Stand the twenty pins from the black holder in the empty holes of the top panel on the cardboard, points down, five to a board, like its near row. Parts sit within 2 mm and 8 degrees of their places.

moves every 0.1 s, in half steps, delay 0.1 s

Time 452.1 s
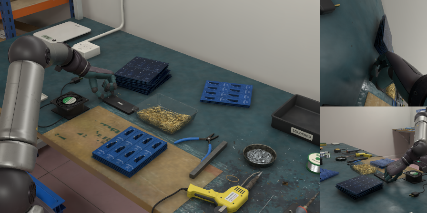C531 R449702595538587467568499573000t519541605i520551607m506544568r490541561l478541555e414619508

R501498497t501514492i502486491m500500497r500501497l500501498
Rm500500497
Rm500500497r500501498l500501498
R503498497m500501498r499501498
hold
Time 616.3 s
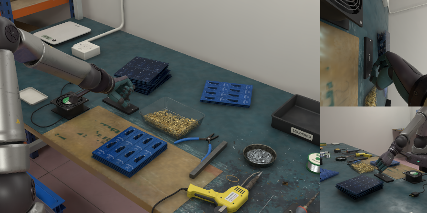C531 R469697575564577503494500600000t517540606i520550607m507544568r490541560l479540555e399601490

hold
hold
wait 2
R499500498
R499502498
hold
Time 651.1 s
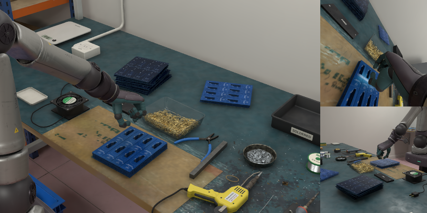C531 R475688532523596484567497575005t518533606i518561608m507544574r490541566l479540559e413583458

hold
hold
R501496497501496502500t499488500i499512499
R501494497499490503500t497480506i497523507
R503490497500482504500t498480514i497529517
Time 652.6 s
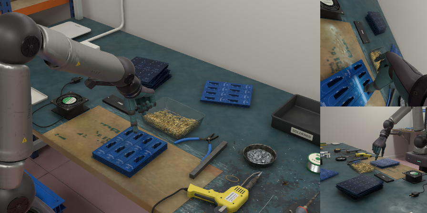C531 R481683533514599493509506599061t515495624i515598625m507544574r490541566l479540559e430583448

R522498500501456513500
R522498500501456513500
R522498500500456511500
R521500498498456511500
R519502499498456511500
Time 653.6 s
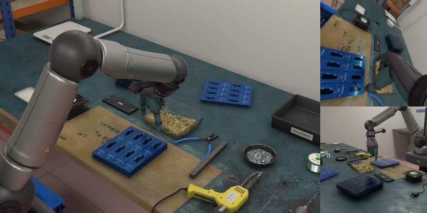C531 R489685534499600496444503583061t515495624i515598625m507544574r490541566l479540559e458594452

R515512501498458511500
R511514500499464509500
R506512500498470507500
R502508499498478507500
R500504500500484504500
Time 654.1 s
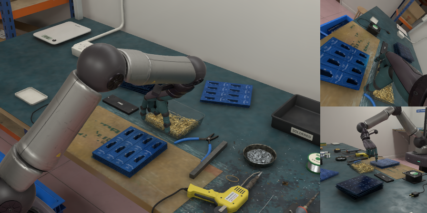C531 R491687534494600494427500568061t515495624i515598625m507544574r490541566l479540559e467602456

R500502500
hold
hold
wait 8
R496510500496496501500
R494522500493494503500
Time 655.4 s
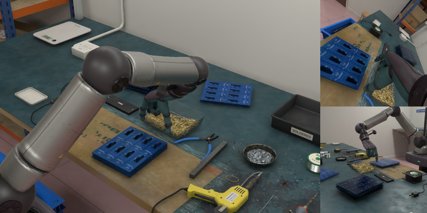C531 R491689534493600493423499564061t515495624i515598625m507544574r490541566l479540559e469604457

R492532501490492506500
R491532499490492506500
R493532498
R495532498
R499528496
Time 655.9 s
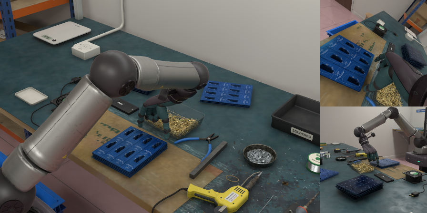C531 R489695534491599487421500561061t515495624i515598625m507544574r490541566l479540559e472608462

R499522496
R499512496
hold
hold
Rr500499501
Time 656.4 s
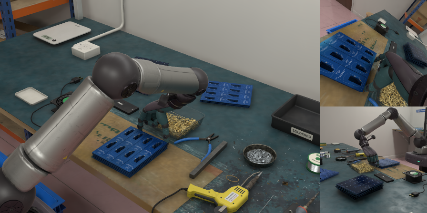C531 R489698534491599488421500561061t515495624i515598625m507544574r490540567l479540559e473609462

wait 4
R497500497
R493500494
R491498493
R491498493
R490498495
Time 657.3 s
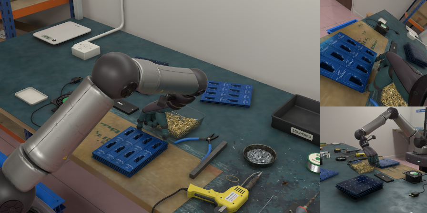C531 R488698533491599487421500561061t514495624i515598625m507544574r490540567l479540559e472608461

R490498495t501500500
R490498495
R489498494
R491498493
hold
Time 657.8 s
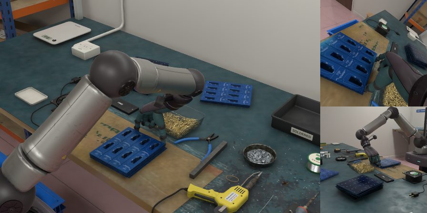C531 R486698532491599487421500561061t515495624i515598625m507544574r490540567l479540559e471607460

Rt501500500
hold
hold
hold
hold
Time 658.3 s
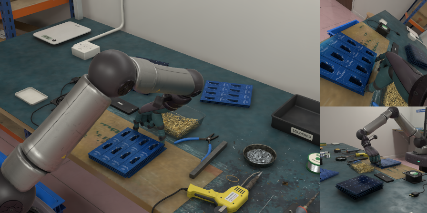C531 R486698532491599487421500561061t515495624i515598625m507544574r490540567l479540559e471607460

R499500498
hold
Rt502500500
hold
hold
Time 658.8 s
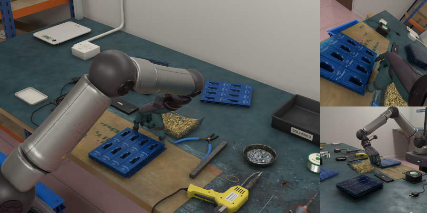C531 R486698532491599487421500561061t515495624i515598625m507544574r490540567l479540559e471607460

hold
hold
hold
Rt501501500
R499498496
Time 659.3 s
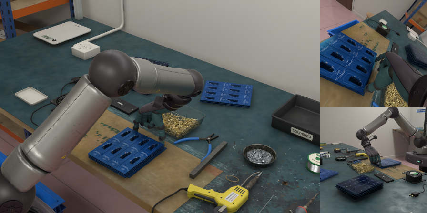C531 R486698532491599487421500561061t515495624i515598625m507544574r490540567l479540559e471607460

R496498495
R495498493
R494498490t500500501
R495498487
R495498487
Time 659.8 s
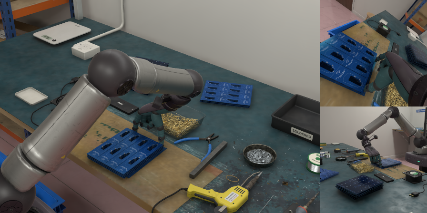C531 R485698531491599487421500561061t515495625i515598625m507544574r490540567l479540559e470606459

R495498487
R495500487t500500499
R495500487
R496500489
R495498487
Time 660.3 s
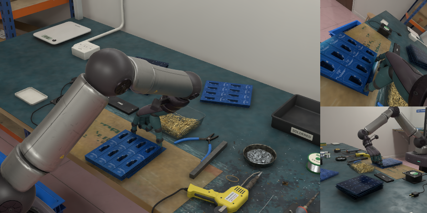C531 R484698528491599487421500561061t515496624i515598625m507544574r490540567l479540559e470605457

R495498487
R495498487
R493498488i501500500
R493498488i501500501
R492498490
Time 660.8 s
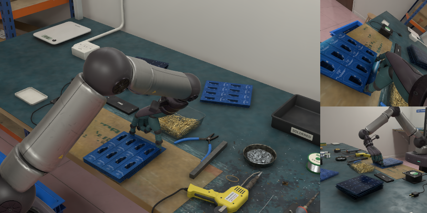C531 R483698526491599487421500561061t515495624i515599625m507544574r490540567l479540559e469603456

R495500493
hold
R499500496t500502501i500501500r500500499
Rt500506502i500497501m500500499r500501498
Rt500511502i500492502m500500497r500500497l500500497
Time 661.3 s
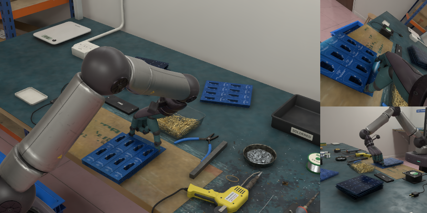C531 R483698525491599487421500561061t515496624i515599626m507544574r490540566l479540559e468603455

Rt500515501i500487502r500500497
Rt501518500i501483502m500500497r500500497l501500497
Rt501515500i501486501m500500497r500500497l501501498
Rt500505500i500494500m500500497r500500497l501501498
Rt500491500i500503499m500500497r500500497l500500498
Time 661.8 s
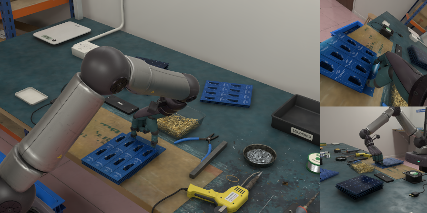C531 R482698525491599488421500561032t516516626i515583628m507544569r490540562l479540555e468603455

Rt500480499i500515498m500500497r500501497l500500498
Ri500514498m500500499r500502499l500500499
Rm500500502r500501502l500500502
Rt499495499i500504499m500499507r500499506l500499506
R501500502i500504499m499500506l500499505
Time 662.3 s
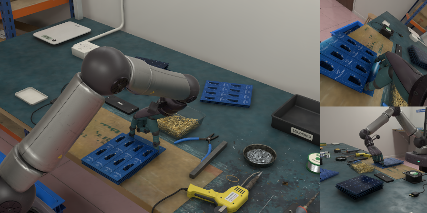C531 R483698525491599487421500561058t516497625i515596626m507544568r490541560l478540555e468603455

R501500504i500502499m499500505r500500504l501499504
R504500505r500500502
R505498507m500500501
hold
hold
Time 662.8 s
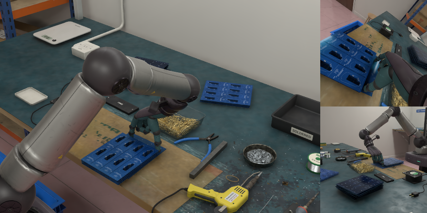C531 R483698526491599487421500561061t515495625i515599625m506543574r490540566l479539560e469604456

hold
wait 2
R507496497490498506500
R513494495482494514500
R519496495473492519500
R519498493471492520500
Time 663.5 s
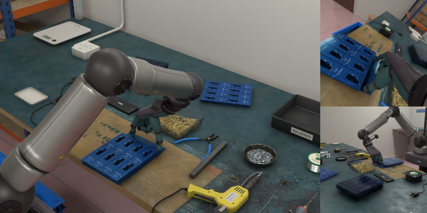C531 R485698526486597481420500560061t515495625i515599625m506543574r490540566l479539560e472608460

R518502491471492520500
R513504491472492517500
R510504492481494512500
hold
hold
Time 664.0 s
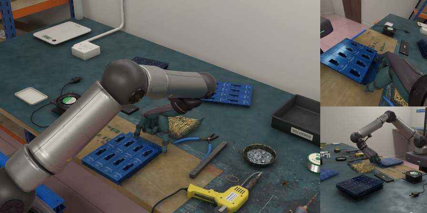C531 R488698524476589462417501555061t515495625i515599625m506543574r490540566l479539560e477617467

hold
hold
R500500500500500500500
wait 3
R496498495
R493498494
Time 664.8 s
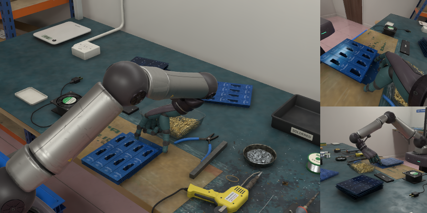C531 R488698524476589461416501555061t515495625i515599625m506543574r490540566l479539560e477617467

R493498492
R493498492
R494498490
R494498490i500499501
R494500490
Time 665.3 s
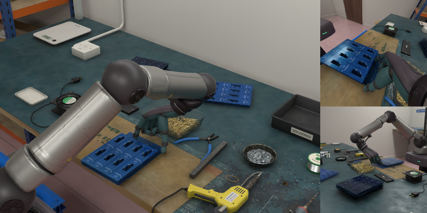C531 R487698522476589461416501555061t515495625i515599625m506543574r490540566l479539560e476615466

R493500492
R495500493
Ri501499500
Ri501499500
hold
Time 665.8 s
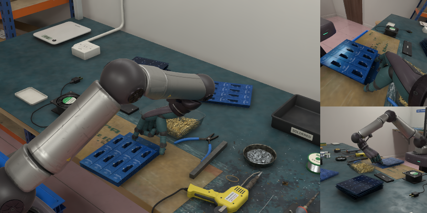C531 R486698521476589461416501555061t515495625i515599626m506543574r490540566l479539560e476615465

hold
Ri500498500
hold
hold
hold
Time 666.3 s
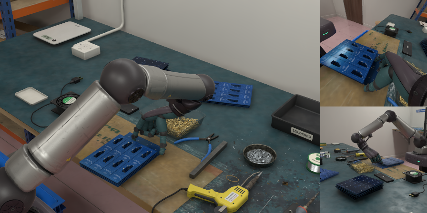C531 R486698521476589461416501555061t515495625i515599625m506543574r490540566l479539560e476615465

hold
Ri501498501
R501498497
R504498499
R507498497501500497500
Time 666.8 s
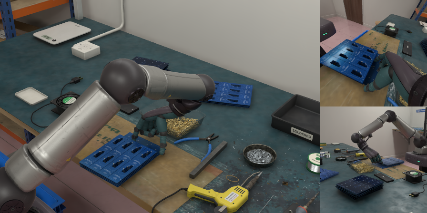C531 R486698521476589461416501555060t515495625i516598626m506543574r490540566l479539560e476615465

R510498494502500495500
R512496491503502492500i499501500
R511496489503502492500
R509496490503502492500
hold
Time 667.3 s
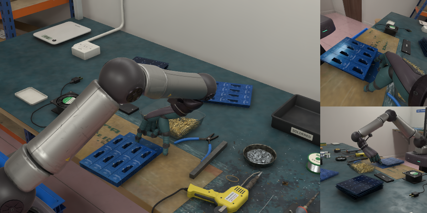C531 R489698520480591463417504556060t515495625i515598626m506543574r490540566l479539560e475613464

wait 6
R499500498
R499502498
hold
hold
hold
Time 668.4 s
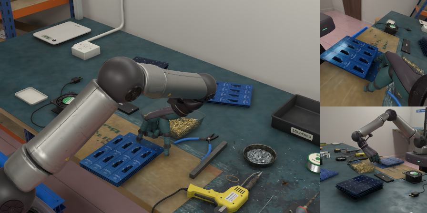C531 R489698519480591464417504556060t515495625i515598626m506543574r490540566l479539560e475612463

Ri500500499
hold
hold
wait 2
R500498496
R503498490
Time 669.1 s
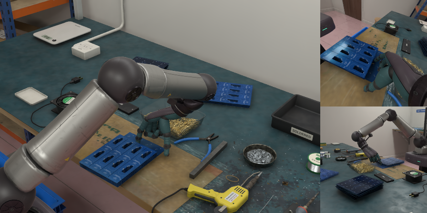C531 R489698519480591464417504556060t515495625i515598625m506543574r490540566l479539560e475612463

R504498488
R506498489
R505498492
R506500493
hold
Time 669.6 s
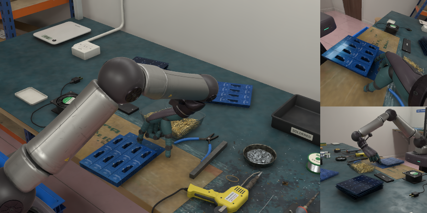C531 R490698517480591464417504556060t515495625i515598625m506543574r490540566l479539560e475612462

hold
R499498498
Ri500500501
hold
hold
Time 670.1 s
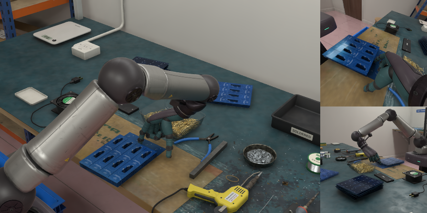C531 R491698517480591464417504556061t515495625i515599626m506543574r490540566l479539560e475612462

hold
hold
R497498499
R496496501i500499499
R495496508
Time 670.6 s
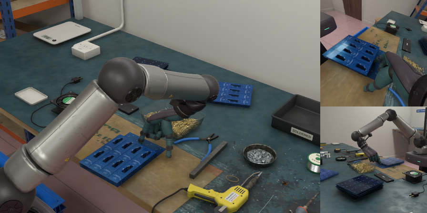C531 R490698517480591464417504556060t515495625i515598626m506543574r490540566l479539560e475612462

R494496513
R495498510i500501500
hold
R498500501
hold
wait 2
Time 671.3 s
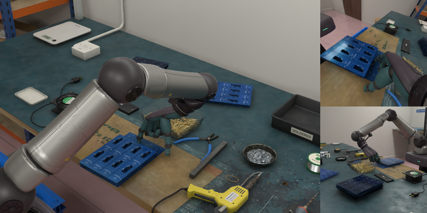C531 R490698519480591464417505556060t515495625i515598625m506543574r490540566l479539560e475613463

R501494502
R503490503502500499500
R507488502513500495500
R512490498524500489500
R515490494531502486500
R516490496533500485500
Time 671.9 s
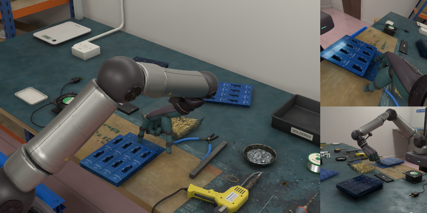C531 R491696520484595472417503556060t515495625i515598625m506543574r490540566l479539560e474609459

R511492496524500491500
R506496498513500495500
hold
hold
hold
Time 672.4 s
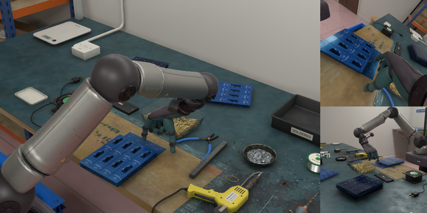C531 R494695520489598484418500557060t515495625i515598625m506543574r490540566l479539560e473607455

Rt501500500i500501500
Rt517508502i501508498m500500506r500500501
Rt547536495i504520492m499511531r499500516l500499504
Rt557564478i508535480m497553551r496526548l496507529
Rt537582459i509533478m498597528r492577547l487539544
Rt497575455i508521484m500597494r493598516l478575524
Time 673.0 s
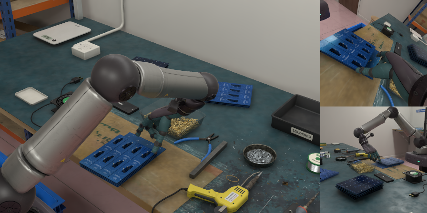C531 R494695520489598484418500557043t577555605i522632608m503594627r487566615l475547591e473607455

Rt479548470r496574487l483574497
Rt486518489i502504496m501511492l495544483
Rt493503500i501498501m500490507r500510492l501511492
Rt495492510i502490509m500445521r501480512l502495504
Rt488486515i502479516m501404493r505423512l507461516
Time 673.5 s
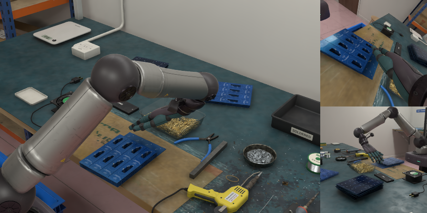C531 R493695520489598484418500557020t558599580i527637604m504631619r483637606l460617591e473607455

Rt479482514i502475517m501408453r507399474l515426496
Rt479486508m498449439r506428444l516429462
Rt485493502i500489506m500489461r503474446l520464454
Rt494496500l506494469
Rt499497501m500501496l500500491
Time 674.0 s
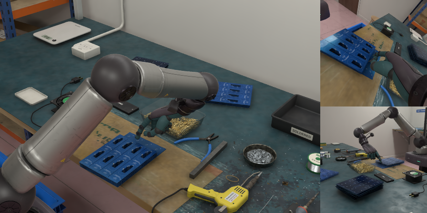C531 R494695520489598484418500557000t533580594i529611621m506540566r490537561l478537559e473607455

R499500498i500499500l500500497
R500508494m500500499l500501497
R501518491t500499500l500500498
R500524489l500500498
R499522492
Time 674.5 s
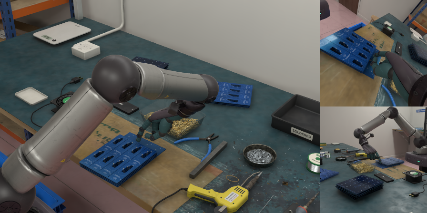C531 R494699519489598484418500557000t533578594i529610621m505540564r490537559l478537554e474608455

hold
R499504498
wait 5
R499502498
hold
hold
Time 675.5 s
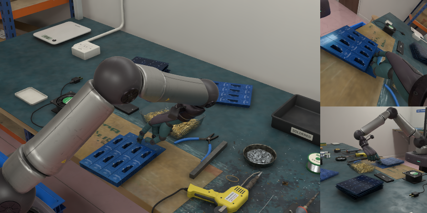C531 R494700519489598484418500557000t533578594i529610621m505540564r490537559l478537554e474608455

hold
hold
hold
hold
R500500500
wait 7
R500500496
hold
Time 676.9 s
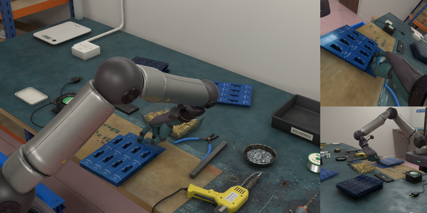C531 R494700519489598484418500557000t533578594i529610621m505540564r490537559l478537554e474609455

R502500495
R504498494
R507498495
R507498497
R506500500
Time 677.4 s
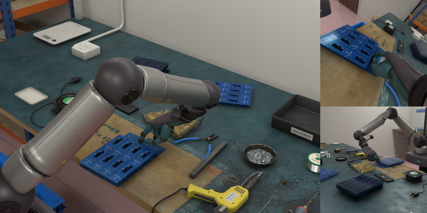C531 R495700518489598484418500557000t533578594i529610621m505540564r490537559l478537554e475609455

hold
hold
hold
hold
Ri499499500
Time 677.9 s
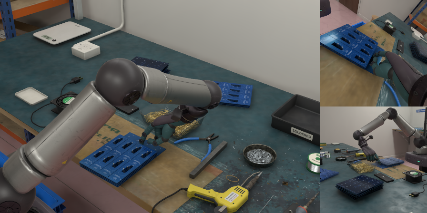C531 R496700518489598484418500557000t533578594i529610621m505540564r490537559l478537554e475609455

hold
hold
Ri500499501
hold
hold
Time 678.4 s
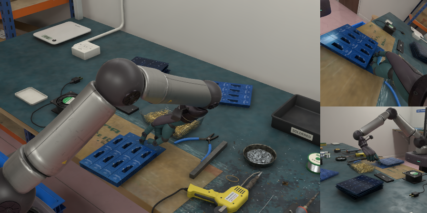C531 R496700518489598484418500557000t533578594i529610621m505540564r490537559l478537554e475609455

hold
hold
hold
R502498499503500497500
R504498499507500495500
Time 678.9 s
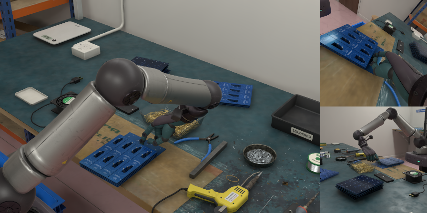C531 R496700518489598485418500557000t533578594i529610622m505540564r490537559l478537554e475609455

R506498498510500492500e491490493
R506498498512500491500
R506496500512500491500i499500500
R506496500512500491500
R506498500510500494500
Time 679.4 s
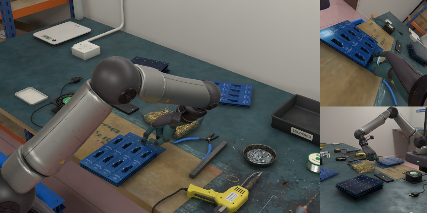C531 R497700518495600492418500557000t533578594i529610621m505540564r490537559l478537554e473607452

R506498500510500494500i500499500
R504498499507500495500
R502498499
Ri500499500
hold
